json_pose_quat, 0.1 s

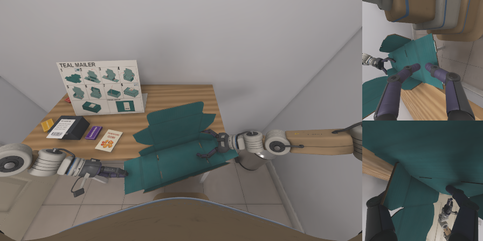R 377 -96 887, 27 79 -55, -96 18 -21, 95, tips 0 -54 146, 0 58 144. L 222 240 903, 1 -74 -67, 0 67 -74, 9, tips 0 13 146, 0 -12 146. Base. Head 0 52. Camera 88 1 1436, 62 0 -78, 0 -100 0
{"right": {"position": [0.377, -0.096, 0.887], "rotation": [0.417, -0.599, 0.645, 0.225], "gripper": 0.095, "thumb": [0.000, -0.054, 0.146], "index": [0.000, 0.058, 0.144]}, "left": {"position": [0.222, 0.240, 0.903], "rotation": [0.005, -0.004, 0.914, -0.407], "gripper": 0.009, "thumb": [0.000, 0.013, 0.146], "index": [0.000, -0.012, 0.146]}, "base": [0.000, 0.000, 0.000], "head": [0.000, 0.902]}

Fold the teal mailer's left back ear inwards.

{"right": {"position": [0.380, -0.098, 0.874], "rotation": [0.427, -0.606, 0.642, 0.197], "gripper": 0.081, "thumb": [0.000, -0.055, 0.146], "index": [0.000, 0.049, 0.146]}, "left": {"position": [0.201, 0.219, 0.903], "rotation": [0.003, -0.004, 0.914, -0.407], "index": [0.000, -0.013, 0.146]}}
